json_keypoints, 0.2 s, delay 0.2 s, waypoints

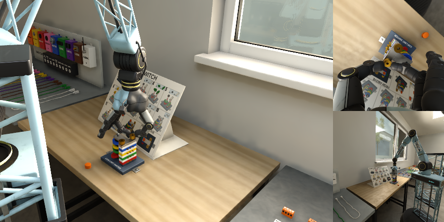R 249 -419 119, 0 0 -100, 59 80 0, 14, tips 0 -22 158, 30 105 172, 0 15 160, -30 107 171. Camera -610 -166 636, 83 -37 -43, -39 -92 3
{"arm": {"points": [248.2, -418.4, 238.6, 238.7, -432.3, 118.6, 258.9, -405.0, 118.6], "thumb": [0.0, -21.9, 158.0], "index": [30.3, 104.8, 171.6], "middle": [0.0, 15.4, 160.2], "ring": [-30.3, 106.7, 171.2]}}

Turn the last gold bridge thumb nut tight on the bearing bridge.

{"arm": {"points": [248.3, -418.5, 237.6, 238.4, -419.4, 117.6, 258.4, -417.8, 117.6], "thumb": [0.0, -12.5, 153.9], "index": [30.3, 99.1, 175.0], "middle": [0.0, 2.2, 153.5], "ring": [-30.3, 109.6, 169.1]}}
